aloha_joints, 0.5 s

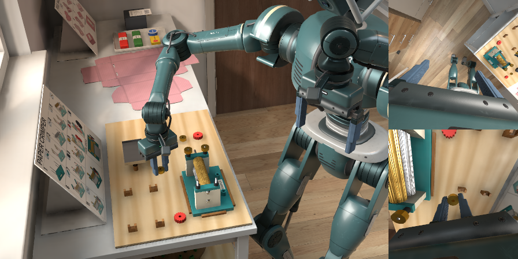R joints 70 57 -87 97 -103 78 -42, 458 -304 93, 0 -1 -100, 99 -13 0, 24. L joints 138 44 -107 96 -55 104 -129, 405 218 478, 0 0 -100, 0 -100 0, 110. Torso joints 415. Base. Camera 1103 657 1065, -51 -63 -58, -75 66 -4
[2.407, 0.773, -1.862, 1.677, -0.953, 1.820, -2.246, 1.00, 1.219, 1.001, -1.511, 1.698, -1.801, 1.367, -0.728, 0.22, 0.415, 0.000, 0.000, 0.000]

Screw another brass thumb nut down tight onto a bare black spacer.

[2.407, 0.773, -1.862, 1.676, -0.954, 1.820, -2.246, 1.00, 1.330, 0.793, -1.503, 1.842, -1.766, 1.516, -1.142, 0.12, 0.415, 0.000, 0.000, 0.000]
